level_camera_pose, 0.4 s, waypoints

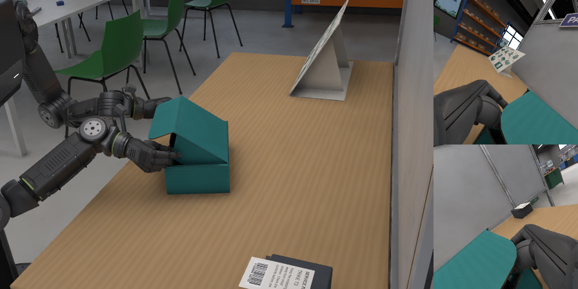R -118 558 981, 89 31 34, 36 0 -93, 0, tips 16 34 103, 14 45 106, 5 38 53, -9 36 47, -19 35 42. L -112 557 1198, 87 30 -40, -42 0 -91, 0, tips 14 -32 104, 14 -43 105, 5 -38 53, -9 -36 47, -18 -35 42. Base. Camera 664, -2 48 88, 100 4 0
R471640495589531534536500407000t500500500i500500500m500500500r500500500l500500500 L472639550587530460458500409000t500500500i500500500m500500500r500500500l500500500 B500500500

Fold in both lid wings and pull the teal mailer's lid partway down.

R470642495588531536538500407000t500524488i507472484l501499501 L471642550586530459457500410000t503474486i505526484r500501500l501501502
